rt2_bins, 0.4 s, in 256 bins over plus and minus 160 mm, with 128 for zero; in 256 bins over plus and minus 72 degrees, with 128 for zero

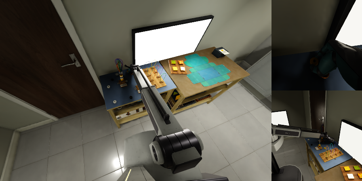R 871 182 22, 15 45 -88, 94 -33 -1, 9, tips 16 25 122, 15 64 122, 6 34 81, -8 30 73, -17 31 65. Base. Camera 25 166 892, 55 -4 -84, -8 -100 0

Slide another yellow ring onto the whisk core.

0 83 105 174 129 129 140 255 128 122 131 127 134 130 128 127 124 128 127 125 128 128 126 128 128 128
